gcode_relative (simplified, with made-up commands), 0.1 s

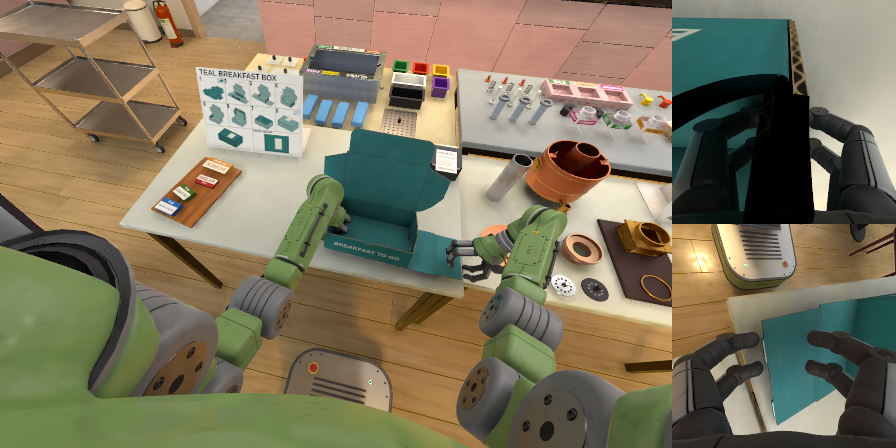R 479 -278 817, -23 51 -83, 20 86 47, 47, tips 18 -32 131, 18 31 131, -18 31 131, -18 -31 130. L 553 123 804, 21 -2 -98, 7 100 -1, 5, tips 19 10 129, 18 -11 128, -18 -10 128, -18 11 129. Base. Camera 101 14 1558, 52 11 -85, 21 -98 0

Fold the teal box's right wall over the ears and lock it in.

T1 G91 G1 X0.0 Y0.0 Z0.0 A0.0 B0.0 C0.0 S47.0
T2 G91 G1 X0.0 Y0.7 Z0.9 A0.0 B0.0 C0.0 S0.0
